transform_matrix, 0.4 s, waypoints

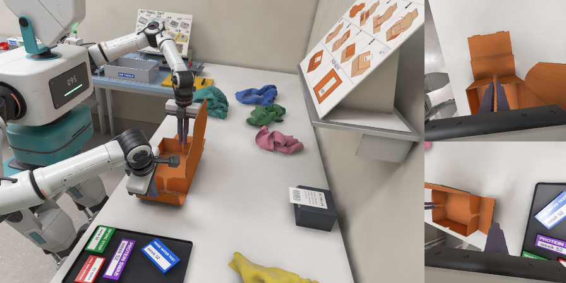R 483 -197 96, 0 40 -91, -1 -91 -40, 0. L 487 150 75, 0 1 -100, 100 -1 0, 7. Base. Camera 717 -814 695, -10 84 -53, 98 16 8
right matrix: 1.000 -0.008 0.000 0.483 -0.007 -0.915 0.404 -0.197 -0.003 -0.404 -0.915 0.096; gripper: 0.000
left matrix: 0.007 1.000 0.004 0.487 1.000 -0.007 0.005 0.150 0.005 0.004 -1.000 0.075; gripper: 0.007
base: 0.000 0.000 0.000

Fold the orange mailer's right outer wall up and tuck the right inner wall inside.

right matrix: 1.000 -0.006 0.002 0.484 -0.007 -0.936 0.352 -0.143 -0.001 -0.352 -0.936 0.127; gripper: 0.040
left matrix: 0.005 1.000 -0.004 0.486 1.000 -0.005 0.002 0.149 0.002 -0.004 -1.000 0.068; gripper: 0.009
